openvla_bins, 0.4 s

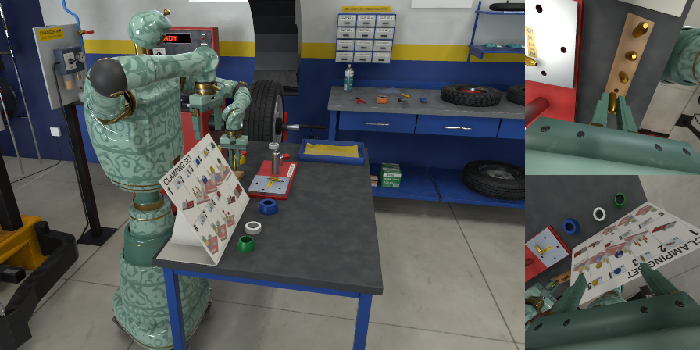R -169 -138 1230, 0 91 41, -48 36 -80, 95. L -115 -48 1656, 1 91 41, -98 -8 20, 15. Base. Camera 723, -1 -91 -41

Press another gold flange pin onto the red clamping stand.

128 128 128 128 128 128 220 179 144 95 128 128 128 0 128 128 128
